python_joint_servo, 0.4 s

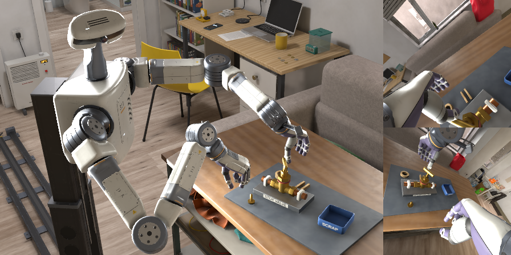R joints 43 33 -37 126 35 -103 44, 502 -138 181, 0 0 -100, 99 16 0, 8, tips 15 30 125, 16 62 126, 6 44 74, -10 40 66, -22 39 59. L joints 90 12 -98 67 56 -89 102, 693 87 152, 1 0 -100, -72 -69 -1, 58, tips 20 -10 124, 21 -83 125, 4 -83 125, -12 -84 122, -27 -86 110. Torso joints 790. Base. Camera 584 -1467 1148, -14 86 -49, 99 13 -4
right.servo_j([0.756, 0.577, -0.650, 2.199, 0.616, -1.802, 0.763])
right.gripper.move(0.008)
right.move_thumb(0.015, 0.030, 0.125)
right.move_index(0.016, 0.062, 0.126)
right.move_middle(0.006, 0.044, 0.074)
right.move_ring(-0.010, 0.040, 0.066)
right.move_little(-0.022, 0.039, 0.059)
left.servo_j([1.571, 0.206, -1.714, 1.171, 0.984, -1.554, 1.778])
left.gripper.move(0.058)
left.move_thumb(0.020, -0.010, 0.124)
left.move_index(0.021, -0.083, 0.125)
left.move_middle(0.004, -0.083, 0.125)
left.move_ring(-0.012, -0.084, 0.122)
left.move_little(-0.027, -0.086, 0.110)
torso.move(0.790)
base.move(0.000, 0.000, 0.000)

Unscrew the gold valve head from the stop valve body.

right.servo_j([0.754, 0.579, -0.649, 2.197, 0.617, -1.798, 0.761])
right.move_index(0.015, 0.063, 0.126)
right.move_middle(0.006, 0.044, 0.073)
right.move_little(-0.021, 0.039, 0.058)
left.servo_j([1.582, 0.214, -1.725, 1.310, 0.982, -1.540, 1.771])
left.gripper.move(0.057)
left.move_thumb(0.013, -0.012, 0.125)
